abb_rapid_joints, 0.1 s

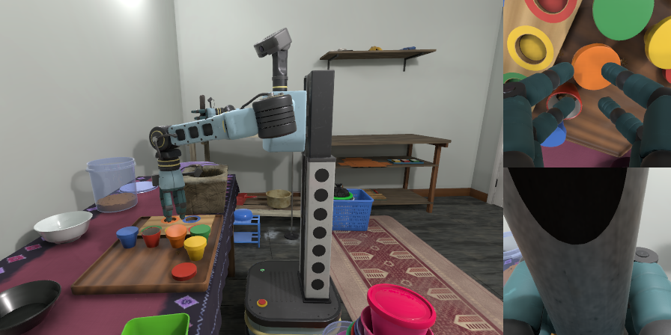R joints -39 69 45 133 51 -19 119, 525 -321 1076, 95 31 -5, 31 -95 0, 0, tips 19 12 115, 19 -17 84, -19 -20 80, -19 10 103. L joints 97 91 -107 112 86 -80 -38, 384 431 813, 0 0 -100, -52 85 0, 23, tips 19 20 131, 19 -19 131, -19 -19 131, -19 19 131. Torso joints 604. Base. Camera 118 1118 1106, 5 -97 -22, -100 -5 -2
T_ROB_R: MoveAbsJ [-38.9,69.1,45.4,132.6,51.2,-19.1,118.6], vmax, fine, tool0;
T_ROB_R: g_MoveTo 0.0;
T_ROB_R: Set_thumb [18.6,12.5,114.5];
T_ROB_R: Set_index [18.6,-16.9,83.8];
T_ROB_R: Set_middle [-18.6,-20.3,80.3];
T_ROB_R: Set_ring [-18.6,10.4,102.9];
T_ROB_L: MoveAbsJ [96.8,91.4,-107.1,111.7,85.9,-80.5,-37.9], vmax, fine, tool0;
T_ROB_L: g_MoveTo 22.9;
T_ROB_L: Set_thumb [18.9,19.9,130.7];
T_ROB_L: Set_index [18.6,-19.3,131.3];
T_ROB_L: Set_middle [-18.6,-19.5,130.9];
T_ROB_L: Set_ring [-18.6,18.9,131.2];
Set_torso [604.0];
Set_base [0.0,0.0,0.0];

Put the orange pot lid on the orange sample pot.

T_ROB_R: MoveAbsJ [-40.0,69.9,47.7,132.9,53.9,-21.2,117.4], vmax, fine, tool0;
T_ROB_R: Set_thumb [18.6,24.7,104.2];
T_ROB_R: Set_index [18.6,-21.0,84.7];
T_ROB_R: Set_middle [-18.6,-23.3,84.3];
T_ROB_R: Set_ring [-18.6,18.3,91.5];
T_ROB_L: MoveAbsJ [96.8,91.8,-107.2,111.7,86.0,-80.1,-38.9], vmax, fine, tool0;
T_ROB_L: g_MoveTo 30.6;
T_ROB_L: Set_thumb [18.9,27.9,130.7];
T_ROB_L: Set_index [18.6,-28.2,131.2];
T_ROB_L: Set_middle [-18.6,-28.4,130.9];
T_ROB_L: Set_ring [-18.6,27.9,131.2];
Set_base [-0.2,0.0,0.0];
